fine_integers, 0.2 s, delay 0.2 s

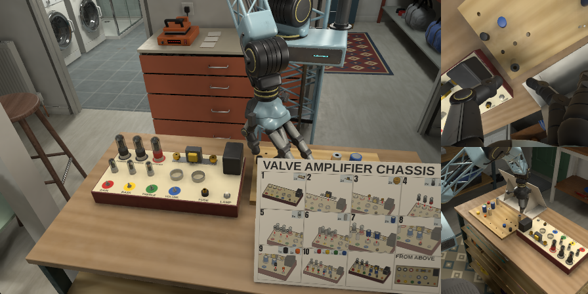R 688 37 161, 3 5 -100, 43 90 6, 48, tips 0 -37 176, 30 125 157, 0 35 178, -30 125 157. Base. Camera 1363 160 708, -74 -29 -61, -33 94 -5
68790,3674,16056,6871,30460,839,4785,0,-3652,17552,3034,12467,15686,0,3463,17777,-3034,12508,15655,0,0,0

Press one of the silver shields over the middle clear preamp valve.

68578,4512,10973,6851,30475,904,4865,0,-3718,17521,3034,12472,15680,0,3495,17756,-3034,12513,15649,-13,0,1
